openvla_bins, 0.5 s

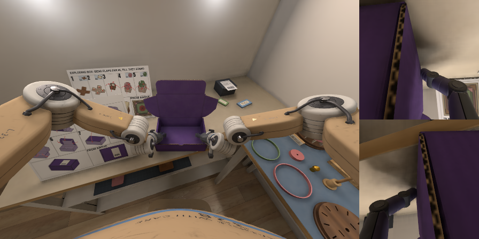R 128 83 656, -11 -2 99, -99 -7 -11, 5, tips 0 -10 144, 0 12 144. L -117 76 657, 6 -6 100, -100 -3 6, 3, tips 0 8 144, 0 -12 145. Base. Head 0 49. Camera 1365, 0 -66 -75

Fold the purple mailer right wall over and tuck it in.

130 133 135 141 143 117 0 128 127 129 128 132 130 128 128 128 128 128 128 0 128 128 128 128 128 128 128 128 128 128 128
